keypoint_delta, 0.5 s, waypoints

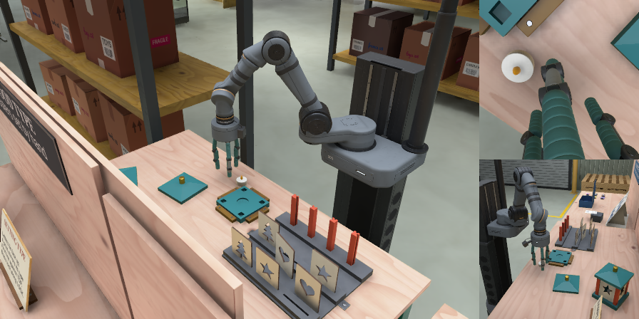R -67 860 1278, 0 100 0, -76 0 -65, 66. Base. Camera 914, -1 54 84, 100 3 0

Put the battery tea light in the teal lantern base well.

R533509478522499439482500562 B500500500
